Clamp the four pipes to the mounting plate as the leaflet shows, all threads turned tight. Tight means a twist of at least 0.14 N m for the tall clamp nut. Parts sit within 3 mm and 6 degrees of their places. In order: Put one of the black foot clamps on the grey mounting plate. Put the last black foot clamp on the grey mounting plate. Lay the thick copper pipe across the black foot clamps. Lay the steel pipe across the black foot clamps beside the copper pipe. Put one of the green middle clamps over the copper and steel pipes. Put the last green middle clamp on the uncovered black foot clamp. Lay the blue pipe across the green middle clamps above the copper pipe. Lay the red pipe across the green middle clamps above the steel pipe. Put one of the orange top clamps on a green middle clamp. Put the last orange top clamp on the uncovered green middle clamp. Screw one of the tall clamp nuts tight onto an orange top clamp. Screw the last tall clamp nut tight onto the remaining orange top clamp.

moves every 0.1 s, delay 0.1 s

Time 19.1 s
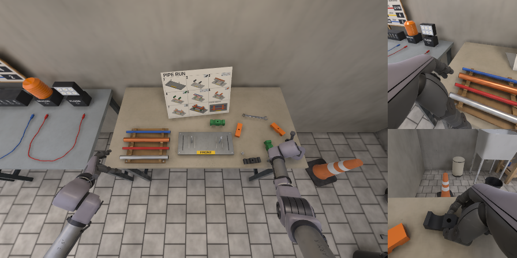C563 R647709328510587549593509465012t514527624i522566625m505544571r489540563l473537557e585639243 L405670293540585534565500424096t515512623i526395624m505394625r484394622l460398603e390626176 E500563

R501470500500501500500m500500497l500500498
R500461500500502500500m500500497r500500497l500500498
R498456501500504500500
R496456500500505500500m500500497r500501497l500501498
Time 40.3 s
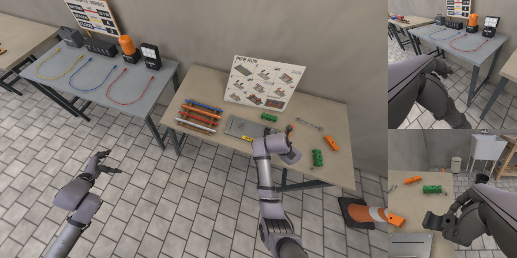C563 R618675311525586544578509438013t515526624i522564625m505545563r488543555l472541551e569649231 L406670292540585534565500424096t515512623i526395624m505394625r484394622l460398603e389626176 E500563

B536531548
B530524539
B517513522
hold
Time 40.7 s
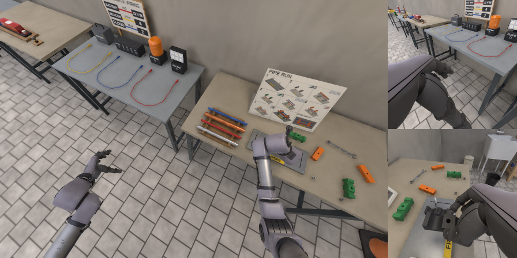C563 R617675311525587544578509438013t514526624i522564625m505545563r488543555l472541551e571649229 L405670293540585535565500424096t515512623i526395624m505394625r484394622l460398603e390626176 E500563

hold
hold
hold
hold
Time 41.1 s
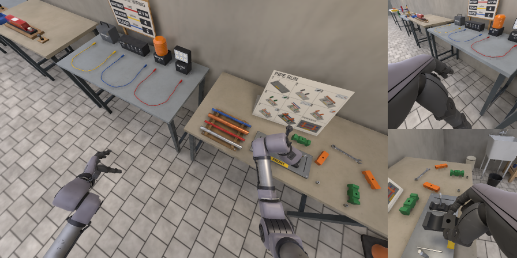C563 R618675311525587543578509438013t514526624i522564625m505545563r488543555l472541551e571649228 L406670293540585534565500424096t515512623i526395624m505394625r484394622l460398603e390626176 E500563

hold
R500500501
R497502509
R494504519500501500500
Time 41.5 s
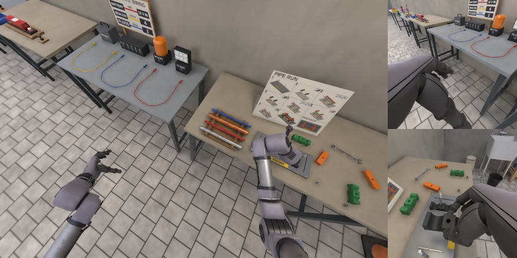C563 R618675311525586544578509438013t514526624i522564625m505545563r488543555l472541551e571649229 L406670293540585534565500424096t515512623i526395624m505394625r484394622l460398603e390626176 E500563

R491506530500502501500
R489507536501502501500
R490507532501502500500
R493508522
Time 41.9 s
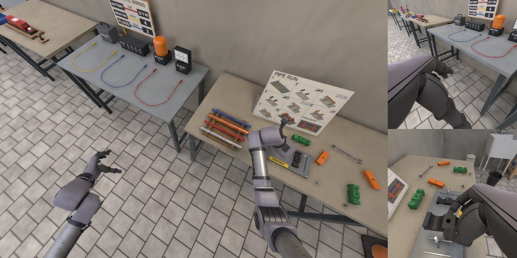C563 R614678324525586543577510436013t514526624i522564625m505545563r488543555l472541551e565644242 L406670293540585535565500424096t515512623i526395624m505394625r484394622l460398603e390626176 E500563

R496508511500501500500t506523493
R499508504
R500506500
R501505499
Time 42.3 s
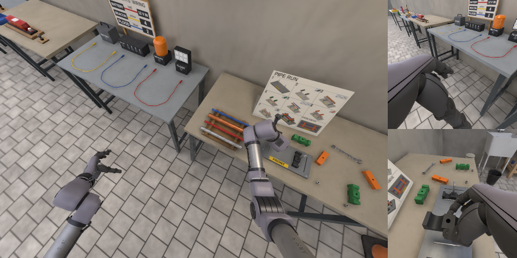C563 R612681328526586543576509435013t515526624i522564625m505545563r488543555l472541551e564643245 L405670293540585535565500424096t515512623i526395624m505394625r484394622l460398603e390626176 E500563

R500504500
R500504500
hold
R500501500
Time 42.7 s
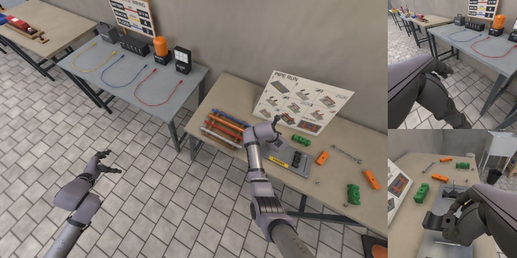C563 R612683328526586543576510435013t515526624i522564625m505545563r488543555l472541551e564643244 L406670293540585534565500424096t515512623i526395624m505394625r484394622l460398603e390626176 E500563

hold
hold
R500507500
R500516500
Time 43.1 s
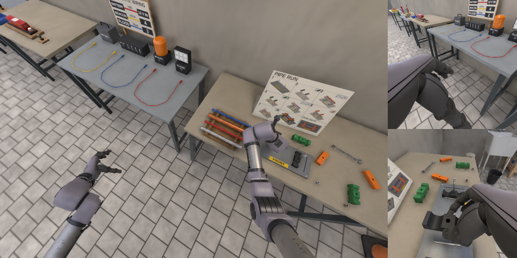C563 R613683328526586543576510435013t515526624i522564625m505545563r488543555l472541551e564643244 L406670293540585534565500424096t515512623i526395624m505394625r484394622l460398603e390626176 E500563

R500526500500499501500
R500532500
R500534500500498500500
R499533500
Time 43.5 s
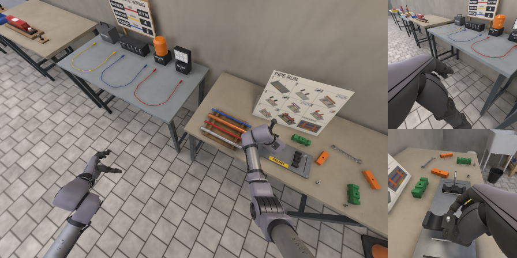C563 R613694328525587543576510436013t515526624i522565625m505545563r488543555l472541551e564643245 L406670293540585534565500424096t515512623i526395624m505394625r484394622l460398603e390626176 E500563

R499527500
R499520500
R500513500
R500508500500499500500
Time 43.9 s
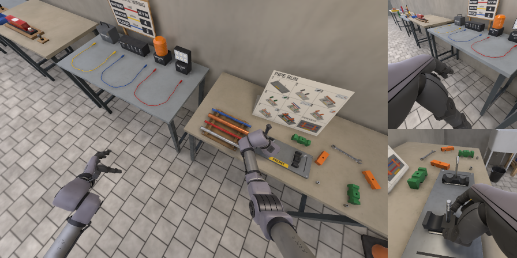C563 R613705328525586544577510437013t515526624i522565625m505545563r488543555l472541551e563642247 L406670293540585534565500424096t515512623i526395624m505394625r484394622l460398603e390626176 E500563

R500504500
hold
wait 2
Lr501508501l500501501
Lr503538496l504520506
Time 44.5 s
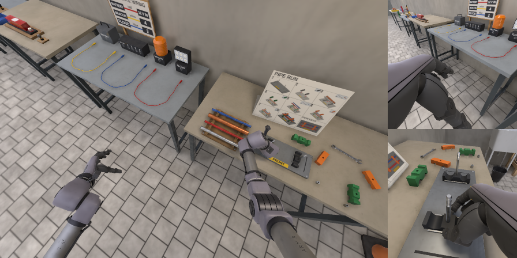C563 R613706328525586544578509438013t515526624i522565625m505545563r488543555l472541551e563642247 L406670293540585534565500424096t515512623i526395624m505394625r484394622l460398603e390626176 E500563

Lr505562470l511551497
Lr504551450l512560470
Lr501524456l507538452
Rt503523493 Ll502512465
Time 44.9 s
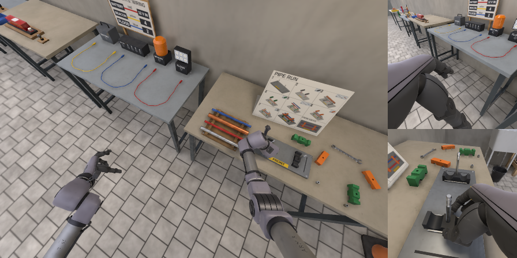C563 R613706328525586544578509438013t515526624i522565625m505545563r488543555l472541551e563642247 L406670293540585534565500424096t515512623i526395624m505394625r489459582l473460587e390626176 E500563

Lr500501493l500500486
Lr500499495l500500496
Rt502512497i499488496 Lt500497501i500503501m500503500l500499497
Rt501500500i500500501 Lt500493501i499507501m500507500
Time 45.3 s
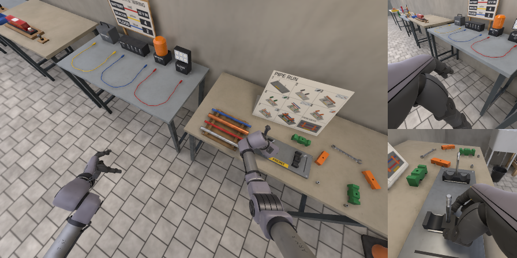C563 R613706328525586544578509438013t514526624i522564625m505545563r488543555l472541551e563642247 L406670293540585534565500424096t515512623i526395624m505394625r489461568l473463562e390626176 E500563

Rt501500500i500501500 Lt500491501i499509501m500510500
Rt500499500 Lt500490500i499509500m500511500
Ri500500499 Lt500490500i499509500m500510500
Rt500499500i500501500 Lt500490500i499510500m500510500
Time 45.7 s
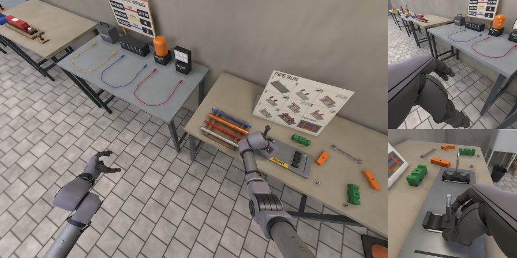C563 R613706328525586544578510438016t514524624i522567626m505545563r488543555l472541551e563642247 L406670293540585534565500424079t515500624i525407626m505406625r489460566l473463560e390626176 E500563

Rt500495500i500505500m500500501r500500501 Lt500489500i499510500m500510500
Rt501493500i501509500m500499505r500498505l500499504 Lt500489500i499510500m500511500
Rt501495500i501506500m500500506r500499505 Lt500489500i499510500m500511500
Rm500500506r500499505l500499504 Lt500498500i500501500m500501500
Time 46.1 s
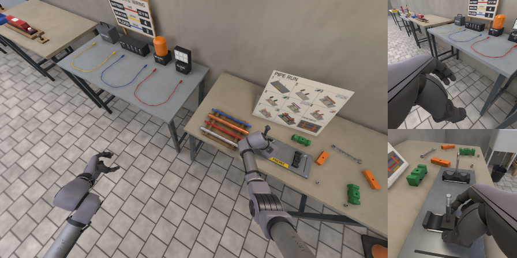C563 R613706328525586544578510438025t515519624i523574626m505544566r488542558l472540553e563642247 L406670293540585534565500424052t515487624i524420626m505420625r489460566l473463560e390626176 E500563

Rm500500506r500499505l500499504 Lt501486498i499507499m500507498r500500498l500500498
Rr500499505l500499504 Lt499500500i500504500m500503500r500500499l500500499
Rm500500503l500499503 Lt500499501m500504501r500500501
Rl500499502 Lt500494499i500504499m500503500r500500501
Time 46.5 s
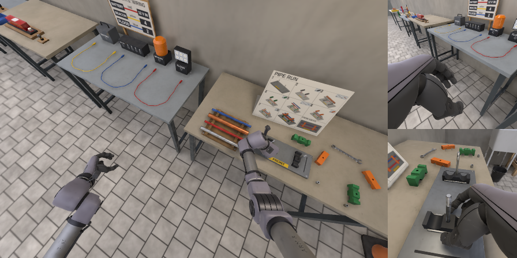C563 R613706328525586544578510438026t515518624i523575626m505544573r489541565l473539558e563642247 L406670293540585534565500424039t515480624i523426626m505426625r489460565l473463559e390626176 E500563

R499495499 L501500500501501501500t502479495i499510497m500509497r500500497l500499498
R498487497t500501500 L502501501502504502500t500501500i500499500m500499500r500501500l500500501
R496477493 L505503502503508504500m500497501r500500501
R493467488 L506504504505511506500
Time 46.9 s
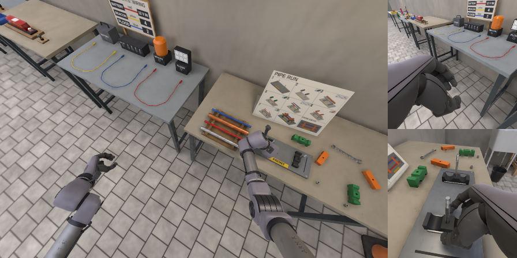C563 R612704327525586544578510438026t515518624i523575626m505544574r489541566l473538559e563643245 L406670293540585535563502423022t516469622i522432624m505431624r489460564l473462558e390627175 E500563

R491460484 L508504505507513507500
R489458481 L509504505507514507500
R488460480 L509504505507515508500
R488464480 L509504505507515508500
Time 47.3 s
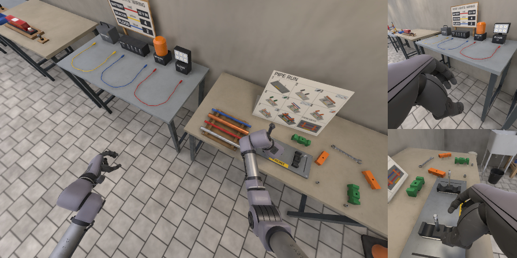C563 R609689321524586544578510438026t515518624i523575626m505544574r489541566l473538559e562647237 L409672295538586535548513414038t515480624i523426625m505427625r489460566l473463560e394629175 E500563

R490471483 L509504504507514507500
R492477485 L508504504506513507500
R494485490 L506503504505511506500
R498494495 L505502503504508504500
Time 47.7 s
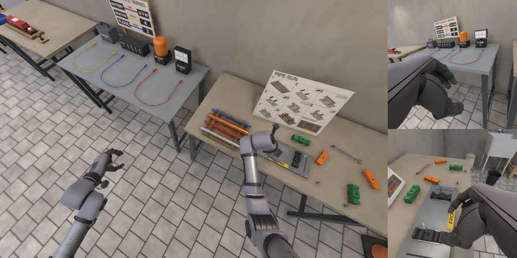C563 R604675313524586544578510438026t515518624i523575626m505544574r489541566l473538559e559649230 L413674297535587535525527407038t515480624i523426625m505427625r489460566l473463560e396632176 E500563

L503502501503506503500
R500500500 L502501500
hold
hold
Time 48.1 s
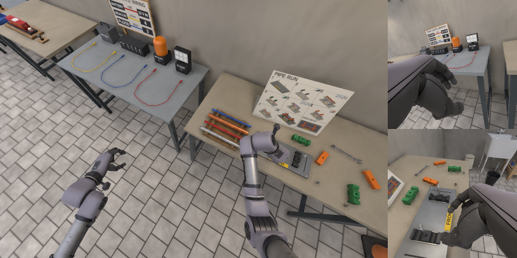C563 R604674312525586544578510438026t515518624i523575626m505544574r489541566l473538559e559649230 L414674298535587536518532407038t515480624i523426625m505427625r489460566l473463560e396632176 E500563

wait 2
B500499499
B503498494
B508494483
B514490469
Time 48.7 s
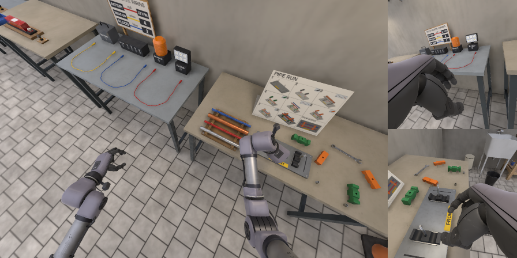C563 R604674312525587544577510438026t515518624i523575626m505544574r489541566l473538559e559649230 L414674297535587536518531407038t515480624i523426625m505427625r489460566l473463560e396632178 E500563

B519485457
R502499501 B524481446
B529478436
B532476429
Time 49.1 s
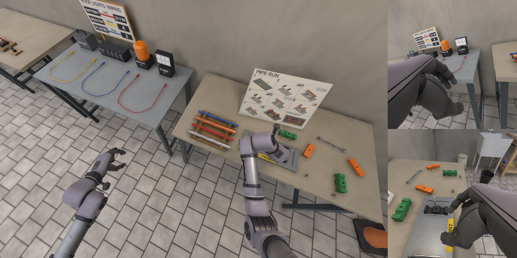C563 R604674312524586544578510438026t515518624i523575626m505544574r489541566l473538559e561649230 L414674297535587536518531407038t515480624i523426625m505427625r489460566l473463560e397632181 E500563

B534473424
B535471419
B536471419
B535472422
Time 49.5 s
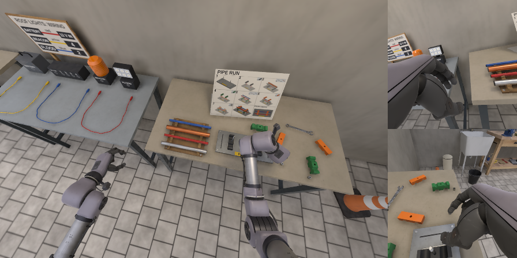C563 R604674313524586544578510438026t515518624i523575626m505544574r489541566l473538559e561649230 L414674298535587536518531407038t515480624i523426625m505427625r489460566l473463560e397632181 E500563

B534473423
B531475429
B528478437
B524481445
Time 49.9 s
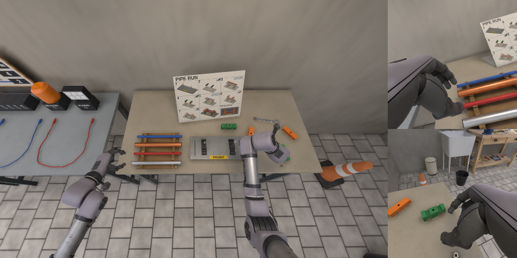C563 R604674313524586544578510438026t515518624i523575626m505544574r489541566l473538559e560649230 L414674298535587536518531407038t515480624i523426625m505427625r489460566l473463560e397632180 E500563

B520485455
B514490469
B508494482
hold
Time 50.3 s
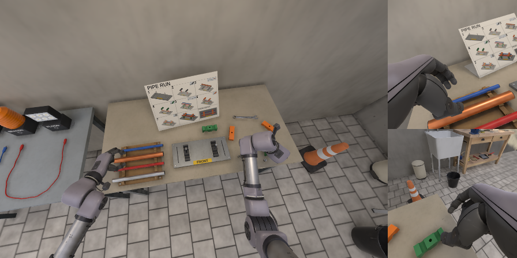C563 R604674313524586544578510438025t515518624i523575626m505544574r489541566l473538559e559649230 L414674298535587536518531407038t515480624i523426625m505427625r489460566l473463560e396632176 E500563

hold
hold
hold
hold
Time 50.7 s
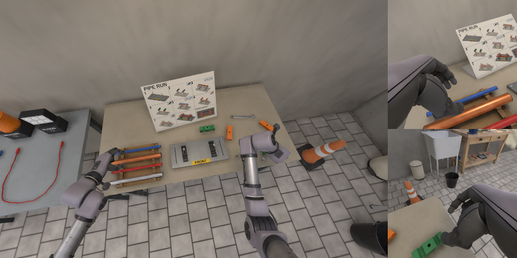C563 R604674312525586544578510438025t515518624i523575626m505544574r489541566l473538559e559649230 L414674297535587536518531407038t515480624i523426625m505427625r489460566l473463560e396632176 E500563

hold
hold
L502507502
L505516505
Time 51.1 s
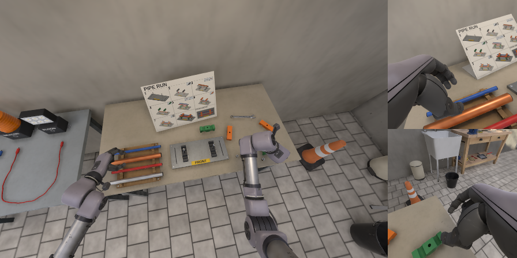C563 R604674313525586544577510438025t515518624i523575626m505544574r489541566l473538559e559649230 L414675298535587536518531407038t515480624i523426625m505427625r489460566l473463560e397633177 E500563

L508527508
L509532511
L510534511500501500500
L509532510
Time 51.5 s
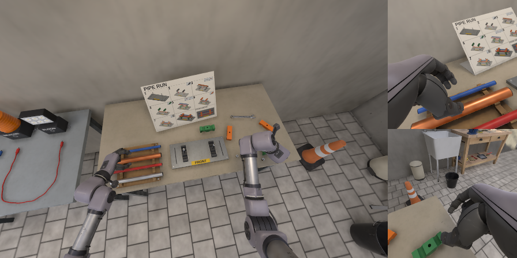C563 R604674313525586544577510438025t515518624i523575626m505544574r489541566l473538559e559649230 L417687302535587536518531407038t515480624i523426625m505427625r489460566l473463560e409642181 E500563

L508527508
L506520506
L503511503
hold
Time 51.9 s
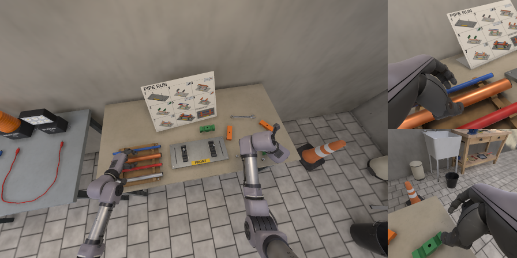C563 R604674313525586544577510438025t515518624i523575626m505544574r489541566l473538559e559649230 L420696304535587536517531407038t515480624i523426625m505427625r489460566l473463560e416646185 E500563

hold
hold
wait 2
L502508502
L504516504
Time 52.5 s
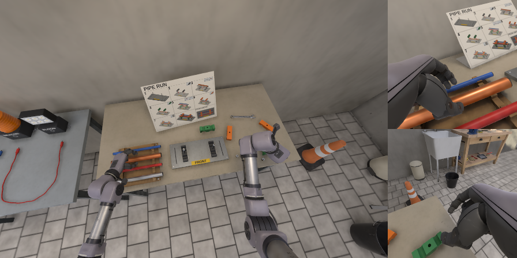C563 R604674313525586544578510438025t515518624i523575626m505544574r489541566l473538559e559649230 L420696304535587535517531407038t515480624i523426625m505427625r489460566l473463560e417646186 E500563

L505519505
L504515505
L502511503
L501507502
